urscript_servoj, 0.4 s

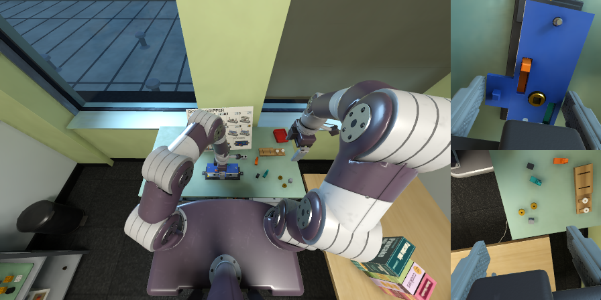R joints 17 -7 29 108 0 49 -107, 351 -278 393, 0 0 -100, 100 -1 0, 94. L joints -27 48 34 85 -1 13 118, 393 17 90, 0 0 -100, 100 -1 0, 94. Torso joints 833. Base. Head 0 58. Camera 12 -1 915, 53 0 -85, 0 -100 0
servoj([0.2982, -0.1136, 0.5029, 1.8920, 0.0028, 0.8577, -1.8653]) # right
rq_move(1) # right
servoj([-0.4777, 0.8328, 0.6005, 1.4868, -0.0149, 0.2185, 2.0520]) # left
rq_move(0) # left
set_torso([0.833])
set_base([0.000, 0.000, 0.0000])
set_head([0.0013, 1.0068])

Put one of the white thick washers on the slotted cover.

servoj([0.2988, -0.0652, 0.5186, 1.8639, 0.0038, 0.8238, -1.8667]) # right
rq_move(149) # right
servoj([-0.4760, 0.7733, 0.5982, 1.5297, -0.0159, 0.2390, 2.0334]) # left
set_base([0.000, 0.000, 0.0005])
